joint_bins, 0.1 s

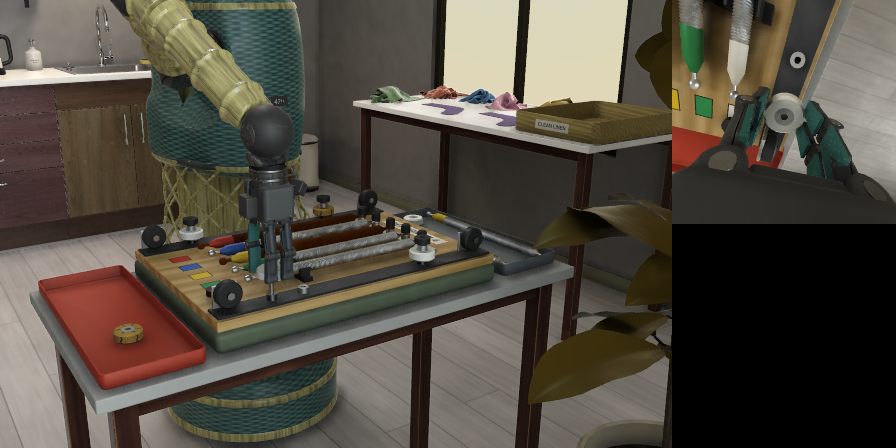R joints 118 35 22 68 -44 -59 -78, 892 -495 125, -1 -1 -100, 99 -11 -1, 47. Torso joints 581. Base. Camera 1875 -1136 556, -75 60 -29, 62 78 -1

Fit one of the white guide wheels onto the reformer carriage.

127 128 128 128 128 128 128 86 128 128 128 128
